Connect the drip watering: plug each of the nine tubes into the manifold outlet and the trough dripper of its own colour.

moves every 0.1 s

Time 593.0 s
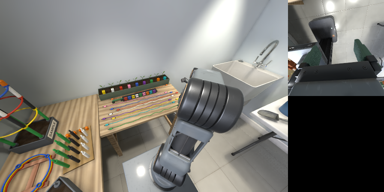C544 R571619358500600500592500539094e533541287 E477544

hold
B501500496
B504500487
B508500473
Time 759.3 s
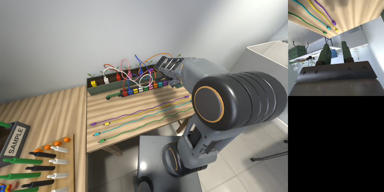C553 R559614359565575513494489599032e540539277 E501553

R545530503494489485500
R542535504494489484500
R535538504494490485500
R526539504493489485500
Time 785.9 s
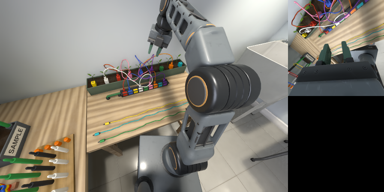C553 R512570372474596511594528482032e539541285 E501553

R464502457488509507500
R463503458487509506500
R462505460487508506500
R461506461488508507500
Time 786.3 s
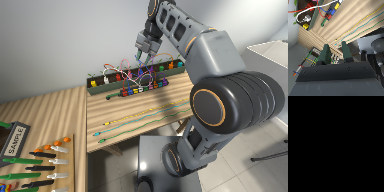C553 R497571355466594499588532466032e539539275 E501553

R461506460488509507500
R462508462487509506500
R462512463487509506500
R463516464488509507500
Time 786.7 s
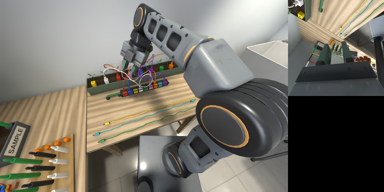C553 R481574339457590488580532449032e540538269 E501553

R464520465488509507500
R465524468488509507500
R467529471488509506500
R470533473488509506500
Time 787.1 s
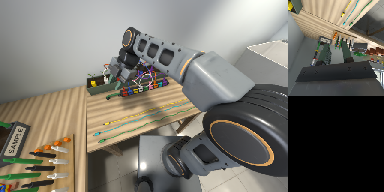C553 R467584325447583480570529435032e541538265 E501553

R472538475488509507500
R474542479488509507500
R477545482488509506500
R480548485488509506500
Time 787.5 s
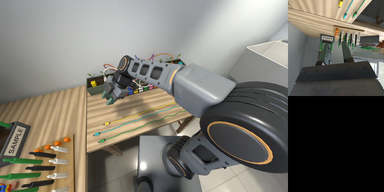C553 R457598317438575475560524424032e539538267 E501553

R483550488488509506500
R486551491488509506500
R488553493488509506500
R491550495488509506500
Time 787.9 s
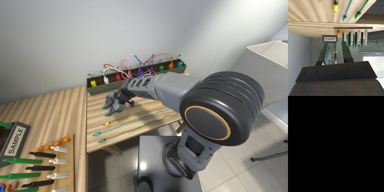C553 R450621312428563471547513412032e532539275 E501553

R493545497489510506500
R496538500490509506500
R497530501491507505500
R498520501493505503500
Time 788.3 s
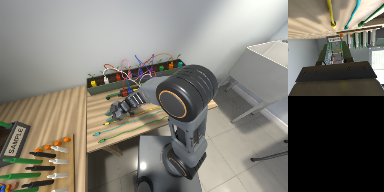C553 R448637311420552471535502406032e522544286 E501553

R499509500497503502500
hold
R501500500500500500500
hold
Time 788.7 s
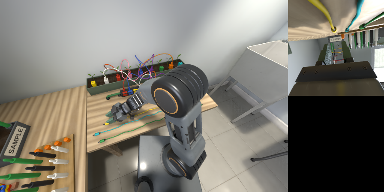C553 R447639311418550472532500405032e521545288 E501553

hold
R496504498500500500491
R491508495500501500500
R490513495
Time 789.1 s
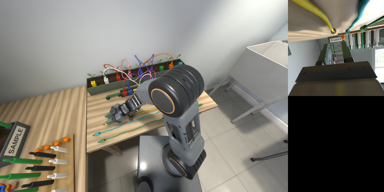C553 R445641310418550472532500405032e519546289 E501553

R492515496500502500500
R494516498
R496514498500502500500
R498512499
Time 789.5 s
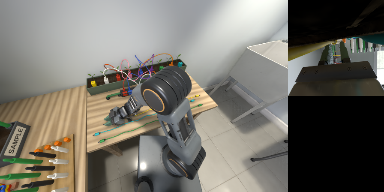C553 R443648309417550474529500404023e514549292 E501553

R500510499
hold
hold
R500501500500500499477
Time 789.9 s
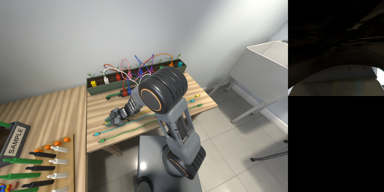C553 R443650309417550475529500404023e513550293 E501553

hold
hold
hold
R500501501
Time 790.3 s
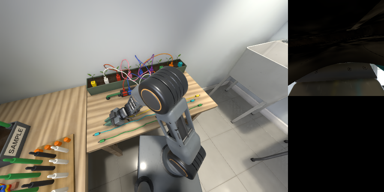C553 R443650309417550474529499404013e513550293 E501553

hold
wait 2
R500493501
R500484501501499500500
R501474501503497499500
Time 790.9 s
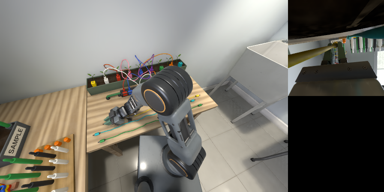C553 R443645309418551474530500405013e515549291 E501553

R502467502506495497500
R503462505510492495500
R504459506513489494500
R506460508514488493500
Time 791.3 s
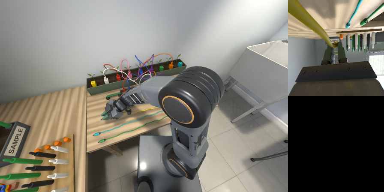C553 R444630311425560473542512410013e524542282 E501553

R509461510515488493500
R512464512514488493500
R514465514514488493500
R517468517514488493500
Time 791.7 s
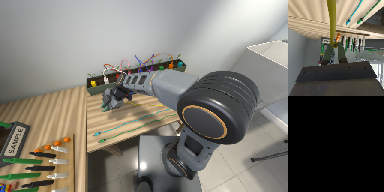C553 R449614316436573475558524423013e532539274 E501553

R519473519514488494500
R522477521515488493500
R524480522515488493500
R525484523514489493500
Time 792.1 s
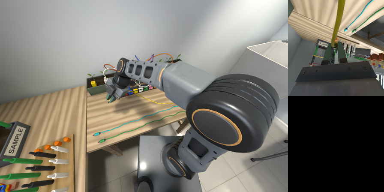C553 R459605325448583481573532440013e535539272 E501553

R526488524514489493500
R526491524514488493500
R527494524514488493500
R527496525514488493500
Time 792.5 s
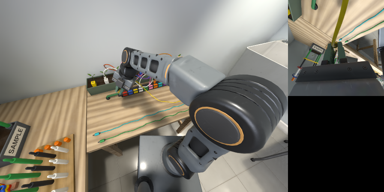C553 R470601335459591491585535460013e537538271 E501553

R526497525515489493500
R525498525515489494500
R525499525515488494500
R525501526514488493500
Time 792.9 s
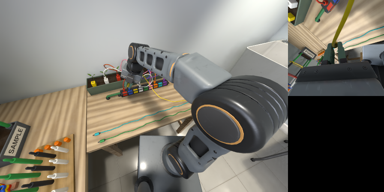C553 R481601346467594504593533483013e538538271 E501553

R524503527514489493500
R522507528514489493500
R519510528515489493500
R512516528515488493500
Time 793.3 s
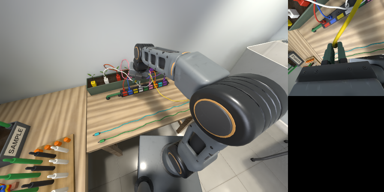C553 R489604357475595518597525504013e538538273 E501553

R505521526515488493500
R498528523515489493500
R493531519515489493500
R491533516514489494500
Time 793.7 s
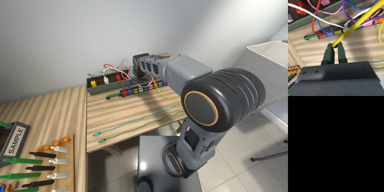C553 R489614366480592532597513523013e535540278 E501553

R491534514514489494500
R493533511512491495500
R494529508509493496500
R496524506505496498500
